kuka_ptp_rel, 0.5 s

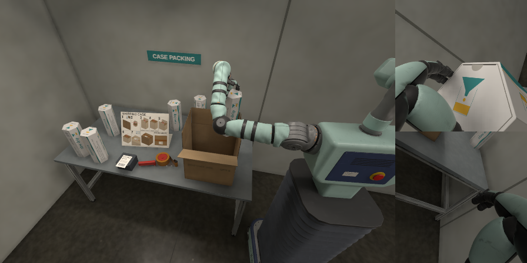R joints -5 76 -26 128 78 -46 1, 288 -277 305, -1 0 -100, 64 77 -1, 81, tips 13 -31 89, 18 110 90, 4 111 91. L joints 24 80 17 89 141 -120 13, 394 477 629, 1 -1 -100, -77 63 -1, 81, tips 12 13 101, 18 -99 97, 4 -98 99. Torso joints 450. Base. Camera -591 581 1157, 76 7 -64, 10 -100 0

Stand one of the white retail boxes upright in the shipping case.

R: PTP_REL {A1 0.03, A2 -0.01, A3 0.00, A4 0.07, A5 -0.07, A6 -0.08, A7 0.14}
L: PTP_REL {A1 -10.81, A2 -16.42, A3 5.21, A4 6.31, A5 -16.26, A6 4.15, A7 -7.57}
